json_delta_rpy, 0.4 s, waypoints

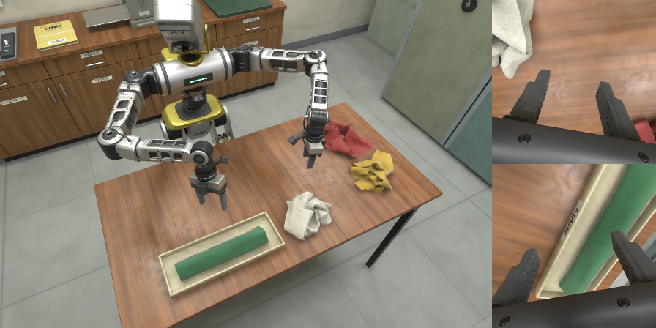R 541 -120 952, 26 0 -97, 74 64 20, 79. L 507 283 952, 0 0 -100, -95 32 0, 51. Base. Camera 1115 -266 1845, -59 28 -76, 42 91 1

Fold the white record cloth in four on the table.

{"right": {"position": {"x": 0.0, "y": 0.2, "z": 0.1}, "rotation": {"roll": 0.1, "pitch": 0.1, "yaw": 0.0}}, "left": {"position": {"x": 20.0, "y": -37.5, "z": -20.8}, "rotation": {"roll": 0.0, "pitch": 0.1, "yaw": 16.2}, "grip": 0.39}, "base": {"forward": 0.1, "left": 0.0, "turn_left": 0.0}}
